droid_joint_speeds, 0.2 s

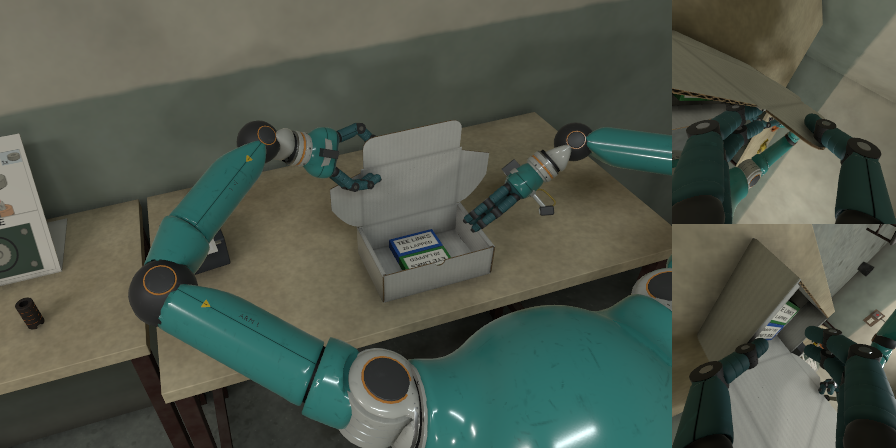R joints 108 92 -66 119 141 -50 -95, 458 -102 103, 1 81 -59, -70 43 57, 40, tips 0 -26 144, 12 31 147, -12 31 147. L joints 129 84 -76 98 -28 53 -24, 540 81 238, 11 -89 -45, 47 -35 81, 46, tips 0 32 146, 12 -31 147, -12 -31 147. Torso joints 322. Base. Camera -298 365 837, 74 -18 -65, -28 -96 -6

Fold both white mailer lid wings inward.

[0.00, 0.00, 0.00, -0.01, 0.00, 0.00, 0.00, 0.61, 0.000, -0.013, 0.001, 0.000, 0.000, 0.000, 0.000, 0.000, 0.000, -0.11, 0.13, 0.18, 0.27, -0.24, -0.17, -0.62, 0.64, 0.000, 0.000, 0.000, 0.000, 0.000, 0.000, 0.000, 0.000, 0.000, 0.000, 0.000, 0.000, 0.00]
